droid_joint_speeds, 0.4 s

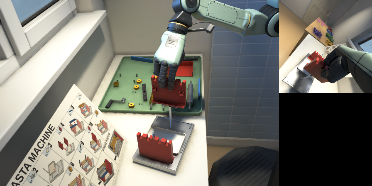R joints -66 3 112 27 -84 -54, 186 477 238, 12 14 -98, -52 85 6, 8, tips 19 41 148, 31 68 150, 7 68 150, -14 51 68. Torso joints 839. Base. Camera -371 912 720, 70 -40 -59, -56 -82 -11

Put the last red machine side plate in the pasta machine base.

[0.00, -0.02, -0.05, 0.00, 0.06, -0.03, 1.00, -0.003, -0.002, 0.000, 0.000, -0.003, -0.003, 0.000, 0.000, 0.000, 0.000, 0.000, 0.000, 0.000, 0.000, 0.000, 0.000]
